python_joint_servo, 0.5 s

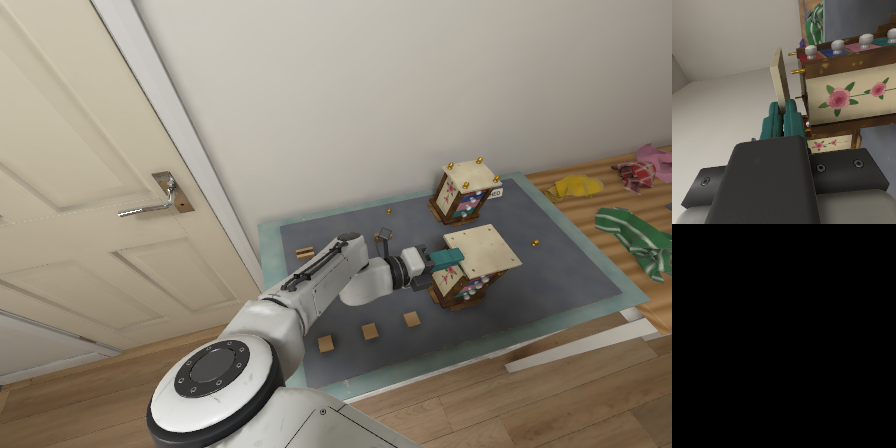R joints -56 68 121 90 -2 50 39, 721 -144 187, 0 -100 0, 0 0 -100, 7. Torso joints 597. Base. Camera 514 176 680, 58 -15 -80, -26 -97 0
arm.servo_j([-0.980, 1.185, 2.115, 1.576, -0.030, 0.870, 0.675])
arm.gripper.move(0.007)
torso.move(0.597)
base.move(0.000, 0.000, 0.000)

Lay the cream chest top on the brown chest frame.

arm.servo_j([-0.978, 1.140, 2.118, 1.516, -0.009, 0.914, 0.688])
arm.gripper.move(0.000)
